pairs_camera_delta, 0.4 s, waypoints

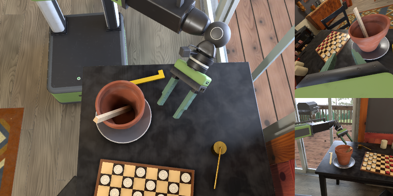R 68 31 790, -51 82 27, -66 -57 49, 59. Camera 896, 1 -36 -93

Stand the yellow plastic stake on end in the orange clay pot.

position x=-5 y=-70 z=+108 rotation rx=+17.9 ry=+20.6 rz=+7.9
